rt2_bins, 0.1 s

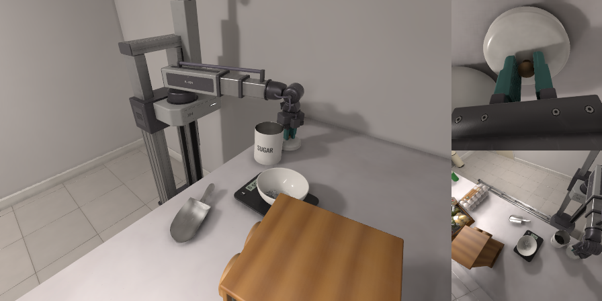R 602 117 46, 0 0 -100, 50 87 0, 20. Base. Camera 1008 -687 550, -58 60 -55, 74 68 -4

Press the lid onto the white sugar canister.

0 128 128 137 128 128 128 254 128 128 128
